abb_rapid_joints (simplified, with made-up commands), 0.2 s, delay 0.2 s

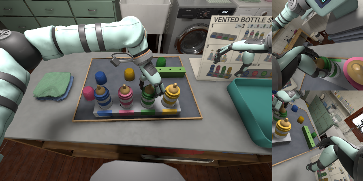R joints 63 95 -39 119 118 -70 29, 470 -283 214, 0 0 -100, 82 57 0, 63, tips 12 2 104, 18 77 105, 3 77 105. L joints 96 39 -75 94 148 -81 -39, 410 -30 137, 0 0 -100, 63 77 0, 46, tips 20 -7 104, 16 -66 105, 2 -66 104. Torso joints 218. Base. Head 3 45. Camera 155 3 491, 59 4 -81, 6 -100 -1
T_ROB_R: MoveAbsJ [62.9,95.3,-38.7,118.7,117.8,-69.8,28.7], v10, fine, tool0;
T_ROB_R: g_MoveTo 62.8;
T_ROB_R: Set_thumb [11.9,1.6,104.1];
T_ROB_R: Set_index [17.8,76.6,105.1];
T_ROB_R: Set_middle [3.1,77.4,104.8];
T_ROB_L: MoveAbsJ [95.7,39.0,-74.6,93.6,147.9,-80.8,-38.6], v10, fine, tool0;
T_ROB_L: g_MoveTo 46.4;
T_ROB_L: Set_thumb [20.4,-6.5,104.3];
T_ROB_L: Set_index [16.5,-65.5,104.7];
T_ROB_L: Set_middle [1.6,-65.6,104.2];
Set_torso [217.6];
Set_base [0.0,0.0,0.0];
Set_head [3.4,45.0];

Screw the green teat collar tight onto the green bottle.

T_ROB_R: MoveAbsJ [62.8,95.3,-38.7,118.8,117.7,-69.8,28.7], v10, fine, tool0;
T_ROB_R: g_MoveTo 62.6;
T_ROB_R: Set_thumb [11.3,1.2,103.9];
T_ROB_R: Set_index [18.1,76.4,105.1];
T_ROB_R: Set_middle [3.2,78.0,104.8];
T_ROB_L: MoveAbsJ [95.6,39.4,-74.5,93.9,148.0,-81.0,-38.9], v20, fine, tool0;
T_ROB_L: g_MoveTo 66.3;
T_ROB_L: Set_thumb [13.4,1.9,104.2];
T_ROB_L: Set_index [17.6,-78.6,104.8];
T_ROB_L: Set_middle [2.6,-76.7,105.3];
Set_base [0.2,0.1,0.0];
